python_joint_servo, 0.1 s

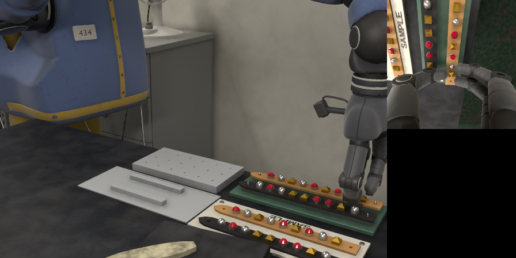R joints 110 7 -130 57 -69 37 38, 1003 -88 29, 0 0 -100, -20 98 0, 13, tips 0 -19 159, 15 17 160, -15 17 160. Torso joints 444. Base. Camera 1312 -801 396, -66 68 -32, 72 70 0
arm.servo_j([1.926, 0.123, -2.261, 0.989, -1.206, 0.637, 0.662])
arm.gripper.move(0.013)
arm.move_thumb(0.000, -0.019, 0.159)
arm.move_index(0.015, 0.017, 0.160)
arm.move_middle(-0.015, 0.017, 0.160)
torso.move(0.444)
base.move(0.000, 0.000, 0.000)

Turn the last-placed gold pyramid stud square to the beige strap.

arm.servo_j([1.921, 0.123, -2.261, 0.987, -1.204, 0.635, 0.662])
arm.move_thumb(0.000, -0.019, 0.158)
